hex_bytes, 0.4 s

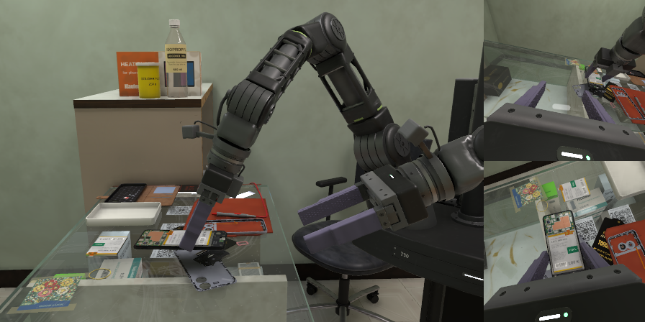R -94 305 677, -42 91 2, 3 -1 100, 72. L 98 228 523, -90 43 5, 5 0 100, 83. Camera 367, 0 24 97, 100 0 0

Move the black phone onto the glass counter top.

8F43F48737EC8038087928007F87F880C8107F83ED
